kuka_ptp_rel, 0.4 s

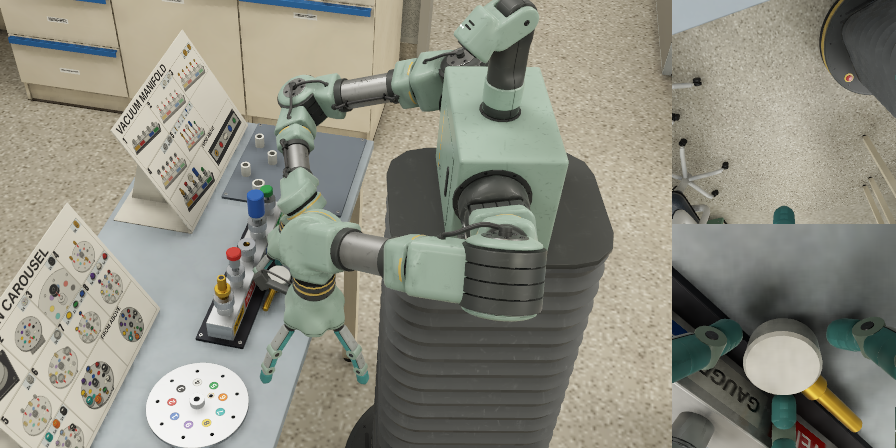R joints 68 22 -98 116 -165 113 146, 414 -77 874, 22 -11 -97, -5 99 -13, 61, tips 0 -38 147, 34 20 147, -33 19 147. L joints -9 126 10 130 -84 80 -72, 326 360 1162, 0 0 -100, 0 -100 0, 142, tips 0 82 147, 71 -41 147, -71 -41 147. Torso joints 455. Base. Camera 298 1178 2190, 0 -73 -68, -100 -1 1

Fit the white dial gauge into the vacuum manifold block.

R: PTP_REL {A1 -0.09, A2 -0.01, A3 0.00, A4 -0.13, A5 -0.02, A6 -0.11, A7 -0.03}
R: GRIP(39.9)
R: SET_thumb({thumb_x 0.0, thumb_y 13.1, thumb_z 0.0})
R: SET_index({index_x -10.3, index_y -6.1, index_z -0.2})
R: SET_middle({middle_x 10.5, middle_y -6.7, middle_z 0.1})
L: PTP_REL {A1 -0.09, A2 0.03, A3 0.06, A4 -0.05, A5 0.02, A6 -0.02, A7 0.00}
